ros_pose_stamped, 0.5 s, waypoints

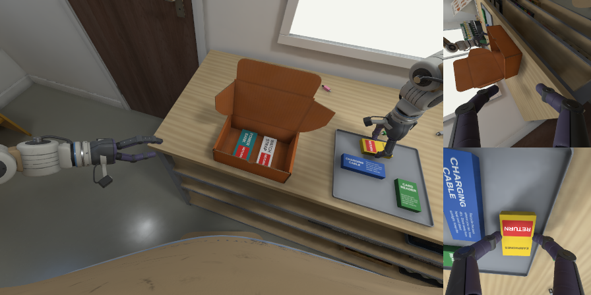R 431 -526 844, -4 -17 -98, 97 -24 0, 50, tips 0 -34 145, 0 33 146. L 367 192 936, 36 -83 -43, 1 47 -88, 65, tips 0 41 146, 0 -40 147. Base. Head 0 58. Camera 87 0 1400, 52 0 -85, 0 -100 0
right_pose: {position: {x: 0.4312, y: -0.5257, z: 0.8442}, orientation: {x: 0.783, y: 0.616, z: -0.069, w: 0.052}}
right_gripper: {position: 0.0503}
right_thumb: {thumb_x: 0.0000, thumb_y: -0.0338, thumb_z: 0.1454}
right_index: {index_x: 0.0000, index_y: 0.0331, index_z: 0.1461}
left_pose: {position: {x: 0.3671, y: 0.1917, z: 0.9362}, orientation: {x: -0.090, y: 0.842, z: -0.507, w: 0.159}}
left_gripper: {position: 0.0650}
left_thumb: {thumb_x: 0.0000, thumb_y: 0.0412, thumb_z: 0.1463}
left_index: {index_x: 0.0000, index_y: -0.0404, index_z: 0.1470}
base: {forward: 0.0000, left: 0.0000, turn_left: 0.000}
head: {pan: 0.001, tilt: 1.019}

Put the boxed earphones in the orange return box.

right_pose: {position: {x: 0.4173, y: -0.4931, z: 0.9004}, orientation: {x: 0.769, y: 0.633, z: -0.067, w: 0.054}}
right_gripper: {position: 0.0353}
right_thumb: {thumb_x: 0.0000, thumb_y: -0.0241, thumb_z: 0.1436}
right_index: {index_x: 0.0000, index_y: 0.0178, index_z: 0.1431}
left_pose: {position: {x: 0.3671, y: 0.1916, z: 0.9363}, orientation: {x: -0.091, y: 0.842, z: -0.508, w: 0.159}}
left_gripper: {position: 0.0654}
left_thumb: {thumb_x: 0.0000, thumb_y: 0.0414, thumb_z: 0.1463}
left_index: {index_x: 0.0000, index_y: -0.0408, index_z: 0.1470}
base: {forward: -0.0001, left: -0.0001, turn_left: 0.000}
